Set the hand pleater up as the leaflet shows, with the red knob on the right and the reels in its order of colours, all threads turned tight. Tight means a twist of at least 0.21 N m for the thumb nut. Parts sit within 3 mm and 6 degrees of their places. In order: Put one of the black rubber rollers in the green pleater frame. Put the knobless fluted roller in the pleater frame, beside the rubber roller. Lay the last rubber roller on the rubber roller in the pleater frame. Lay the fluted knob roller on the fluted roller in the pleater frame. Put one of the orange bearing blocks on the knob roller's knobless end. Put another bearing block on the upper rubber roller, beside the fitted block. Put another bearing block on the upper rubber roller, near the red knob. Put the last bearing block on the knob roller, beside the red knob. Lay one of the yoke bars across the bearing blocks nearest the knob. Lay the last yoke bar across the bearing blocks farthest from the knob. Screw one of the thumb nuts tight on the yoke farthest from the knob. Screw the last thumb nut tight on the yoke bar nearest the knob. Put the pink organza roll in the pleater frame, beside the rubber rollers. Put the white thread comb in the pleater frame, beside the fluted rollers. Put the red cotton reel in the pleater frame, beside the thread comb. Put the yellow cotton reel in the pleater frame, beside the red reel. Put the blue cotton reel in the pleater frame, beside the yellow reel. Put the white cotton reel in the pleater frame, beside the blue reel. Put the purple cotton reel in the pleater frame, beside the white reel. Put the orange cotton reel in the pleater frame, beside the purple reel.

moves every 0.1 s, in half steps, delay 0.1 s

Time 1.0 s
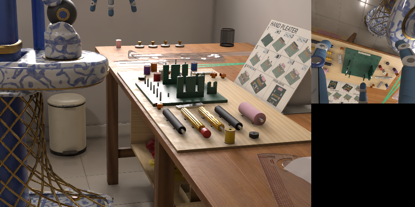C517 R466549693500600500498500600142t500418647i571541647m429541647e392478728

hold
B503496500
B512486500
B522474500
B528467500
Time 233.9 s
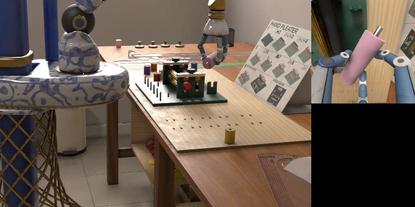C517 R557596720501600500596499473054t500465651i530517647m469517647e489493698

R485554548500434500500
R489562536502444499500
R494556521502460499500
R496538508500476500500
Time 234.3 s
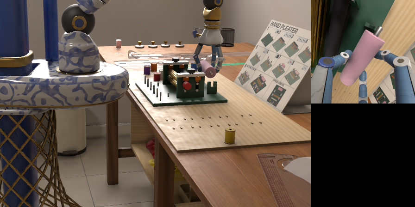C517 R554608729500600500599500517054t500465651i530517647m469517647e493497700

R498518501500490500500
hold
R500500500
hold
R500500500
R500504500
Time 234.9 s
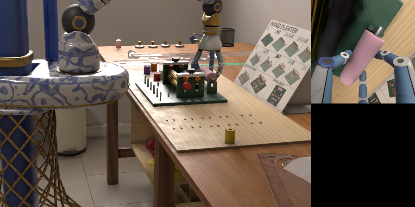C517 R554612729500600500597500524054t500465651i530517647m469517647e495499700

R500512500497500499500
R500518500
R501522502
R502522499
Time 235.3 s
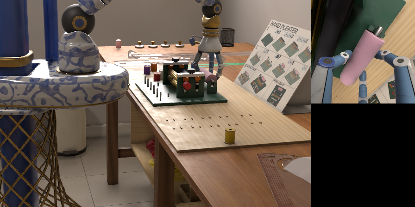C517 R554614729501600499597499524054t500465651i530517647m469517647e496501701

R500520500
R500512500
hold
hold
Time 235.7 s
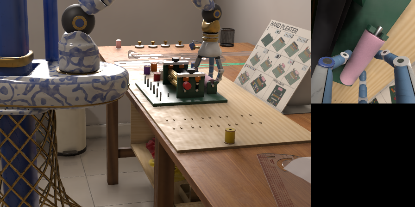C517 R554618730501600499597500524054t500464651i530516647m470517647e498503702

Rt500509498i499501500m501500500
Rt500503499i499500500
Rt500499500i501500500m499500500
R502498499t500498500m499499500
R500486500t500498500i502500500m498500500
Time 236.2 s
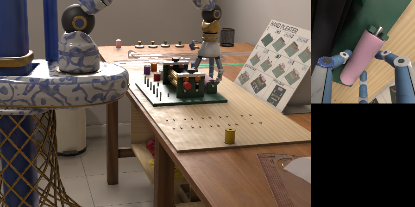C517 R554618729501600499597499524057t500462651i531518647m469518647e498502702

R500470500t500498500i503501500m497501500
R497446503t500496499i505502500m495502500
R496432512500498500500t500491497i509505500m491505500
R485426537500496500500t500490497i512508500m488507500
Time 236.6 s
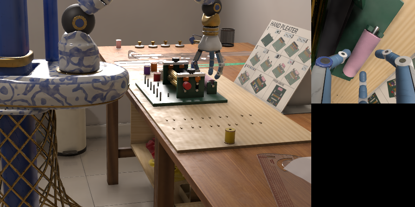C517 R553609730501600499597499524067t500458649i536520647m464520647e494498701

R475434562501492502500t500488497i515509499m485509499
R465450582499490503500t500490498i513508499m487508499
R461470591499492503500i507504499m493505499
R462488598501492502500i502501500m498501500
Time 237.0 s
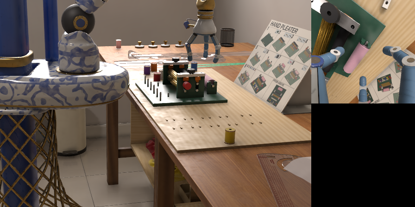C517 R548598743500600499596500529097t500445647i550528646m450528647e489495704

R460498598501492502500i498499500m502499500
R460508598501492502500
R460516598501492502500m502499500
R461526596502492499500
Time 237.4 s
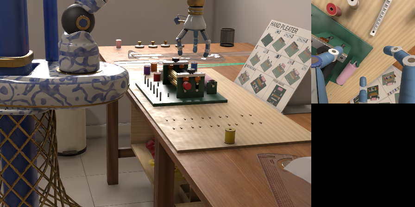C517 R540598764499600499594501535097t500444646i549528646m451528646e488497713

R460532592502492499500
R461542589503492501500
R465550584501492502500t500501500
R471560569501492502500
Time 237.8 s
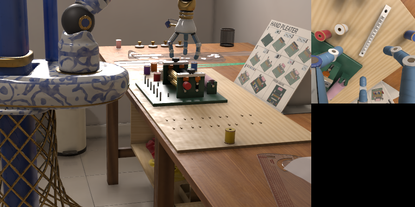C517 R531606783498600499592502540096t500444646i549528646m451528646e488504725

R478562552502494499500
R488554532502494499500
R494536515
R499518503
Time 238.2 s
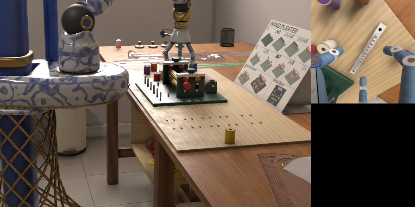C517 R527618793498600499590503544096t500445646i549528646m451528646e490513734

hold
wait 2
R500500500
hold
Rt500518500i490495500m510494500
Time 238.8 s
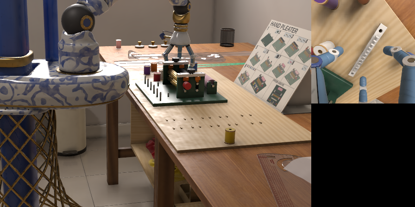C517 R527619793498600499590502544096t500445646i549528646m451528646e490514735

Rt500516501
Rt500515501
Rt500514501m503498500
Rt500514500
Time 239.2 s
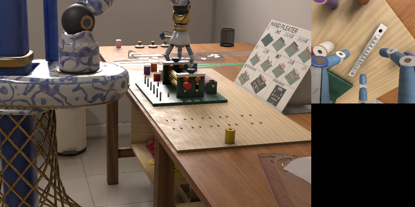C517 R527619793498600499590502544072t500460647i540523646m460523646e490514735

Rt500513499
hold
hold
hold
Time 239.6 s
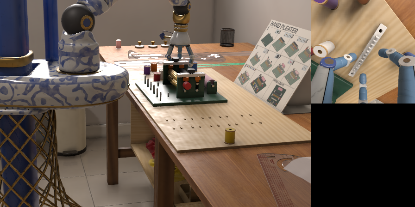C517 R527619793498600499590502544060t500477647i539523646m461522647e490514735

hold
R499510498
R499520498
R499530498
R499534498
